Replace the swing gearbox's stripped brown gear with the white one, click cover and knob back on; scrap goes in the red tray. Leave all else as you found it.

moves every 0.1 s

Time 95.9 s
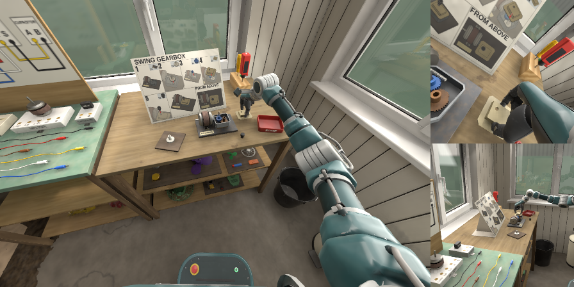C550 R539618405500600499478501598020t515521624i516568626m507545563r490543556l478542551e572584305

R499520498i504473490
R499513499t502526492
R499507499
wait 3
Rt501514497i502486496
Rt500501500i500500501
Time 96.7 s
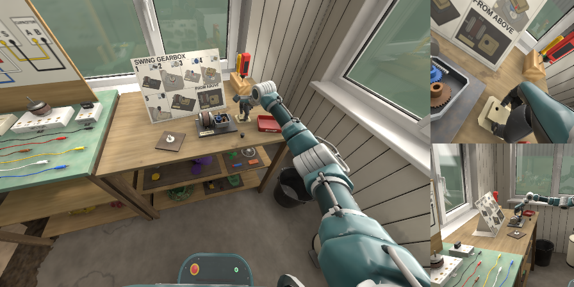C550 R539624405500600500478500598020t515521624i515568625m507545563r490543556l478542551e571587304

Rt500499500i500501500
Rt500499500i500502500
Rt500498500i500502500
Rt500498500i500503500
Rt500495500i500508500m500499504r500500503l500499503
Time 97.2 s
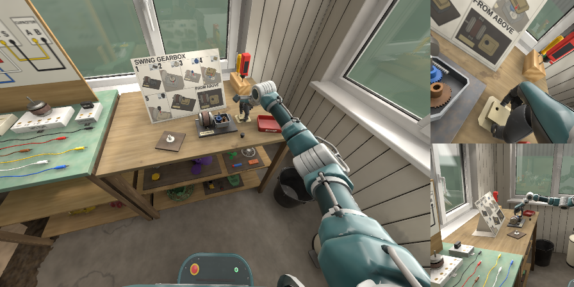C550 R539624405500600500478500598025t515518624i514571626m507545563r490543556l478542551e571587304

Ri501509500m500498507r500499504
Rt500496500i501509500m500498507r500498507l501498506
Rm500500506
R500494499t500499500m499501505r500500504l500500503
R500483499t500505500i500497500r500500504l500499503
